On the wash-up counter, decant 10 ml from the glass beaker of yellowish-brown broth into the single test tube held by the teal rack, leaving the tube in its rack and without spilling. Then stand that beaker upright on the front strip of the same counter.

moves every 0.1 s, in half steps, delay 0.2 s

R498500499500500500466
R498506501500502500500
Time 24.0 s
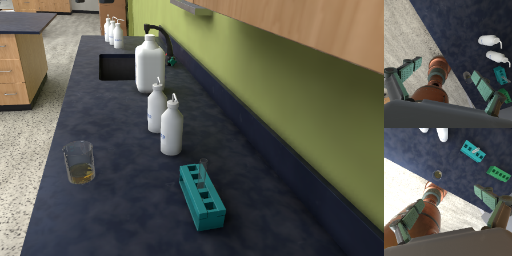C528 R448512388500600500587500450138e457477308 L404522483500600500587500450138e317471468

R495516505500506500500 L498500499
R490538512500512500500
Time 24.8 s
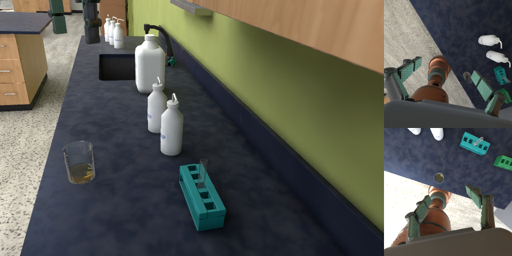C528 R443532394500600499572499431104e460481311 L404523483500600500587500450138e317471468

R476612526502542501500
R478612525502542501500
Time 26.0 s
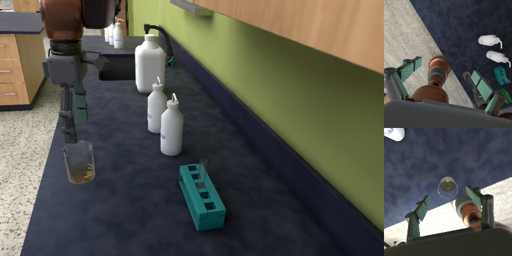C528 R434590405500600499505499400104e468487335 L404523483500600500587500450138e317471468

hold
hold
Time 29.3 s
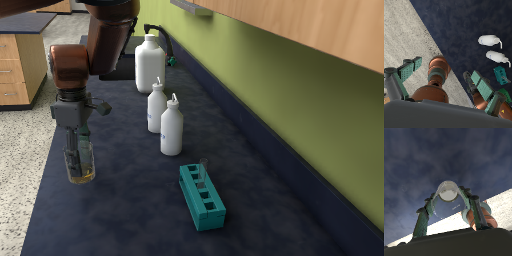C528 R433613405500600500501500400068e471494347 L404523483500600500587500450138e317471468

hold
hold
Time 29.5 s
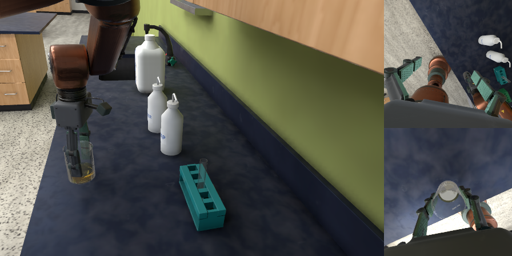C528 R433613405500600500501500400068e471494347 L404523483500600500587500450138e317471468

R498494499
R500488500
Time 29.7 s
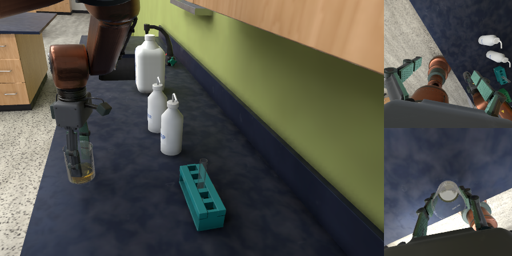C528 R433613405500600500501500400068e471494347 L404523483500600500587500450138e317471468

R504478499501500498500
R511470497502500494500
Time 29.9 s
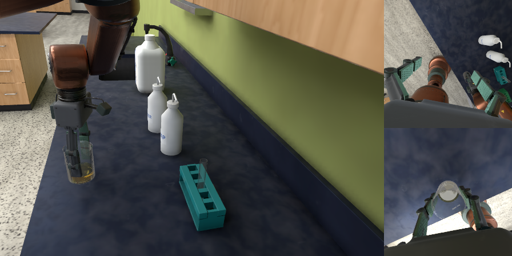C528 R433613405500600500501500400068e471494347 L404523483500600500587500450138e317471468

R525460493501502490500
R540454491501502484500e496492462
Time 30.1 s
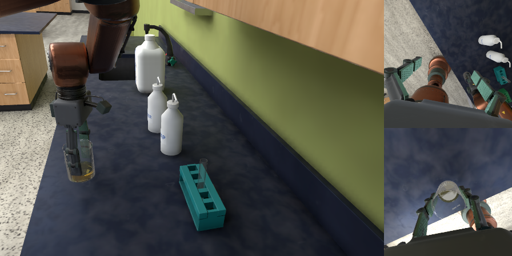C528 R434611405500600500501500400068e470493345 L404523483500600500587500450138e317471468

R560450488498500477500e498492458
R573450484498500470500e495490459
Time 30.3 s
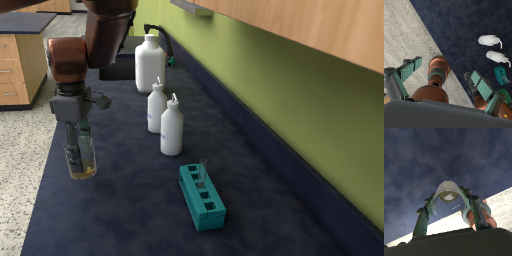C528 R436607404504600501500501400068e470492341 L404523483500600500587500450138e317471468

R587452481499500466500e492484462
R591452480500500465500
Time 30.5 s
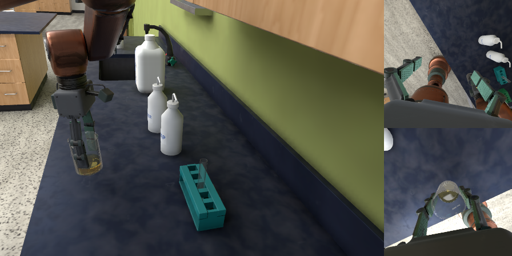C528 R442603403511599500500500400068e470491337 L404523483500600500587500450138e317471468

R593452481500500463500
R593452481498500462500
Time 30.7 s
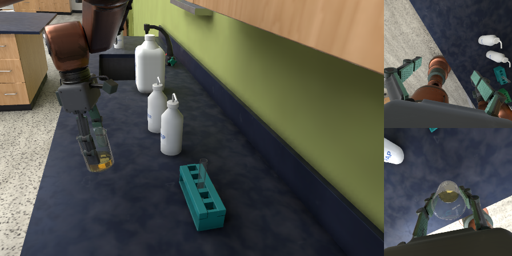C528 R450599401522598500500500400068e469490333 L404523483500600500587500450138e317471468

R595450481498500462500
R597450480498500462500
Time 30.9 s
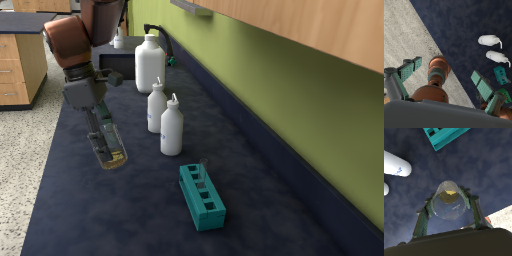C528 R458594400532595501501501400068e468489329 L404523482500600500587500450138e317471468

R595450479501502461500
R595452479501502461500e493496473
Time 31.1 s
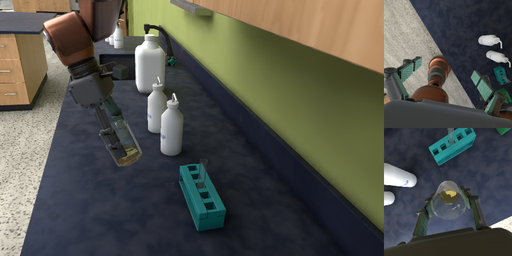C528 R467590398543590500501500400068e468489326 L404523483500600500587500450138e317471468

R593452479500500463500e491498473
R593452481498500464500e497510468
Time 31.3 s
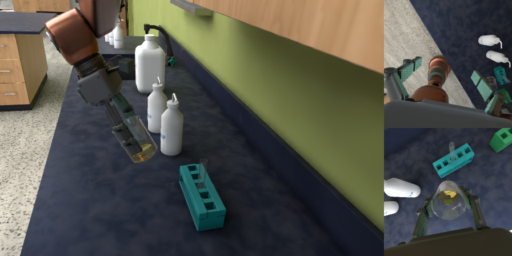C528 R476586396553585500500500400068e467489323 L404523483500600500587500450138e317471468

R591458480499500466500
R590464478499502468500
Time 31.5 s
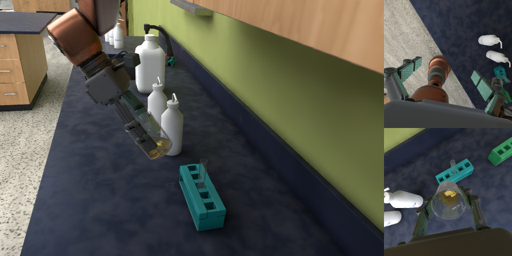C528 R484582394562578501500500400068e467490319 L404523483500600500587500450138e317471468

R588472477499500473500
R583480478500500477500
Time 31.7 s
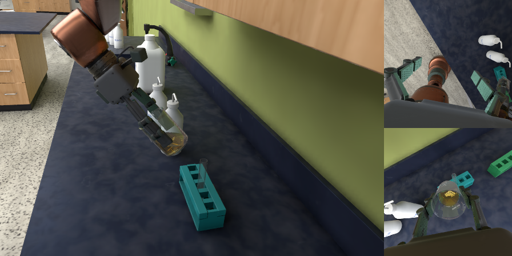C528 R493578392570572500500500400068e466491316 L404523483500600500587500450138e317471468

R579488479501500484500
R574494480499500487500
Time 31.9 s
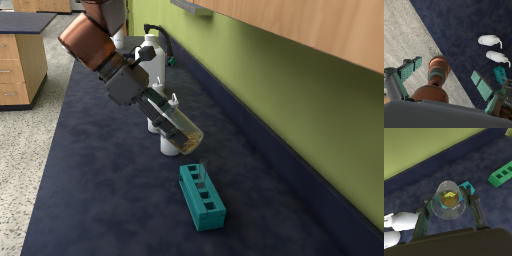C528 R501576390575566500500500400068e466493313 L404523482500600500587500450138e317471468

R563496483499500489500
R552496486500500492500
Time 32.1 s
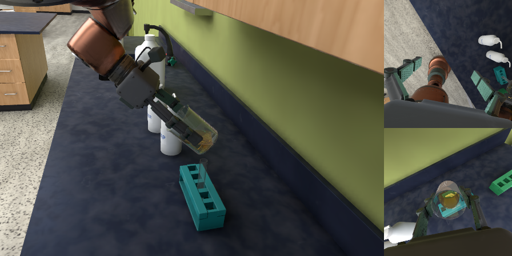C528 R508575388578562500500500400068e466494311 L404523483500600500587500450138e317471468

R536496491500500494500
R523498494
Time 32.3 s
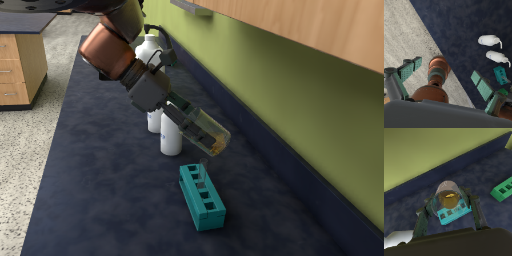C528 R514575387580560499500499400068e465495310 L404523482500600500587500450138e317471468

R509498496
R502498499501500498500
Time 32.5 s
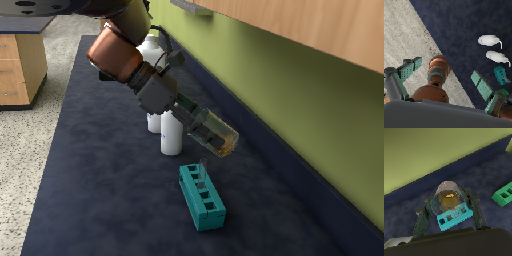C528 R517575386581558499500499400068e465495309 L404523483500600500587500450138e317471468

hold
R498498499
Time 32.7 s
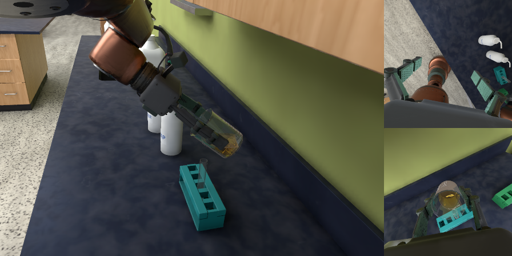C528 R518575385581558499500499400068e465495309 L404523483500600500587500450138e317471468

hold
hold
